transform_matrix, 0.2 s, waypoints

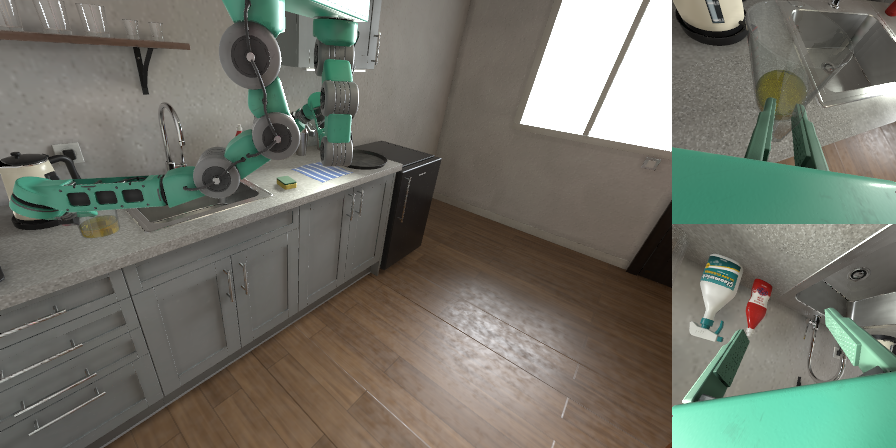R 317 -444 1142, 76 -3 -65, -31 86 -40, 104. L 513 350 1041, 54 -61 -58, -75 -66 0, 22. Base. Camera -423 855 1506, 28 -83 -49, -93 -35 7
right matrix: -0.575 -0.309 0.758 0.317 -0.504 0.863 -0.030 -0.444 -0.645 -0.399 -0.652 1.142; gripper: 0.104
left matrix: 0.386 -0.751 0.536 0.513 -0.437 -0.661 -0.611 0.350 0.813 0.001 -0.582 1.041; gripper: 0.022
base: 0.000 0.000 0.000

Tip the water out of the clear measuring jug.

left matrix: 0.378 -0.752 0.541 0.514 -0.431 -0.660 -0.616 0.349 0.820 0.000 -0.573 1.046; gripper: 0.000
